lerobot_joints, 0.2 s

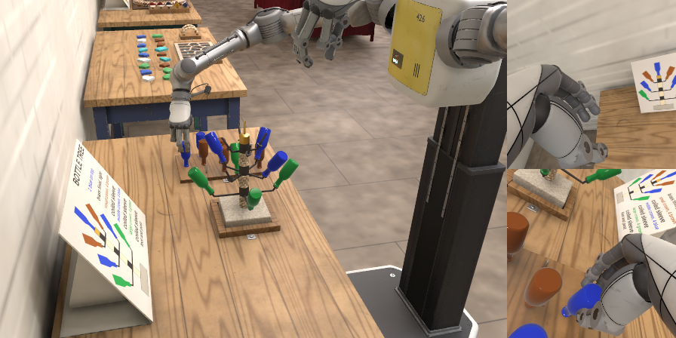R joints 58 51 -70 63 118 -53 -70, 705 -316 851, 0 0 -100, 26 97 0, 27, tips 15 27 134, 26 70 136, 6 70 135, -11 43 71. L joints 105 102 -76 109 -89 80 -120, 529 383 1345, 7 -16 -99, -91 -42 0, 39, tips 14 -23 134, 26 -78 136, 7 -78 136, -11 -43 71. Torso joints 810. Base. Camera 825 1168 1577, -20 -85 -48, -97 22 1
{"right_j1.pos": 57.8, "right_j2.pos": 50.5, "right_j3.pos": -69.5, "right_j4.pos": 62.5, "right_j5.pos": 118.2, "right_j6.pos": -53.4, "right_j7.pos": -69.7, "right_grip.pos": 26, "right_thumb_x.pos": 14.7, "right_thumb_y.pos": 27.4, "right_thumb_z.pos": 134.3, "right_index_x.pos": 25.7, "right_index_y.pos": 69.8, "right_index_z.pos": 135.5, "right_middle_x.pos": 6.4, "right_middle_y.pos": 70.4, "right_middle_z.pos": 135.5, "right_ring_x.pos": -10.7, "right_ring_y.pos": 43.3, "right_ring_z.pos": 70.5, "left_j1.pos": 105.0, "left_j2.pos": 101.6, "left_j3.pos": -76.1, "left_j4.pos": 109.1, "left_j5.pos": -89.2, "left_j6.pos": 80.0, "left_j7.pos": -119.8, "left_grip.pos": 38, "left_thumb_x.pos": 14.0, "left_thumb_y.pos": -22.9, "left_thumb_z.pos": 134.3, "left_index_x.pos": 26.0, "left_index_y.pos": -78.4, "left_index_z.pos": 135.9, "left_middle_x.pos": 6.9, "left_middle_y.pos": -78.1, "left_middle_z.pos": 135.5, "left_ring_x.pos": -11.0, "left_ring_y.pos": -43.5, "left_ring_z.pos": 71.0, "t1.pos": 809.7, "forward.pos": 0.0, "left.pos": 0.0, "turn_left.pos": 0.0}

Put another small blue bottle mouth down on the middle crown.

{"right_j1.pos": 58.0, "right_j2.pos": 50.8, "right_j3.pos": -69.6, "right_j4.pos": 62.9, "right_j5.pos": 118.1, "right_j6.pos": -53.5, "right_j7.pos": -69.4, "right_grip.pos": 10, "right_thumb_x.pos": 15.7, "right_thumb_y.pos": 37.4, "right_thumb_z.pos": 132.3, "right_index_x.pos": 24.7, "right_index_y.pos": 65.8, "right_index_z.pos": 134.6, "right_middle_x.pos": 6.4, "right_middle_y.pos": 67.8, "right_middle_z.pos": 134.2, "right_ring_x.pos": -10.6, "right_ring_y.pos": 43.0, "right_ring_z.pos": 68.0, "left_j1.pos": 105.0, "left_j2.pos": 101.6, "left_j3.pos": -76.1, "left_j4.pos": 109.2, "left_j5.pos": -89.2, "left_j6.pos": 80.0, "left_j7.pos": -119.8, "left_grip.pos": 38, "left_thumb_x.pos": 13.5, "left_thumb_y.pos": -23.1, "left_thumb_z.pos": 134.3, "left_index_x.pos": 26.1, "left_index_y.pos": -78.4, "left_index_z.pos": 135.9, "left_middle_x.pos": 6.9, "left_middle_y.pos": -78.1, "left_middle_z.pos": 135.5, "left_ring_x.pos": -11.1, "left_ring_y.pos": -44.3, "left_ring_z.pos": 70.6, "t1.pos": 809.8, "forward.pos": 0.0, "left.pos": 0.0, "turn_left.pos": 0.0}
